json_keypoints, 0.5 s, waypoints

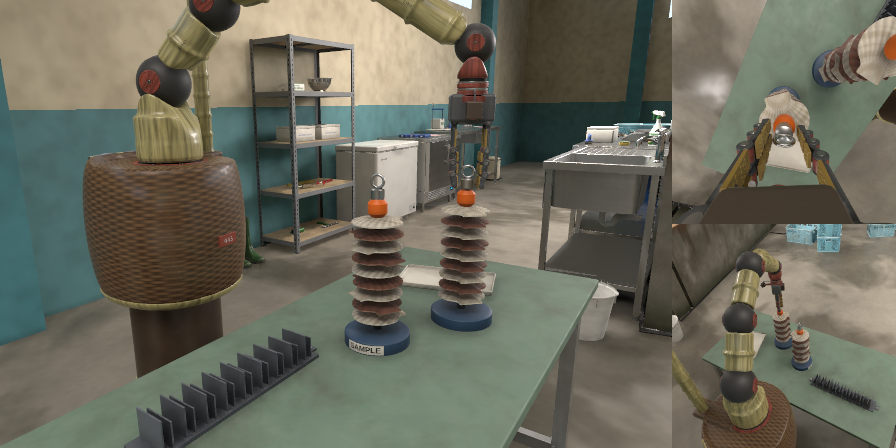R 738 189 333, -1 0 -100, -93 -37 1, 41. Base. Camera 986 -879 490, -46 85 -24, 88 47 -2
{"arm": {"points": [738.5, 189.1, 453.1, 765.9, 200.3, 332.9, 709.3, 177.8, 333.4]}, "base": [0.0, 0.0, 0.000]}

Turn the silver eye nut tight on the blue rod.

{"arm": {"points": [737.9, 189.9, 453.5, 740.2, 219.2, 333.2, 734.8, 158.5, 333.8]}}
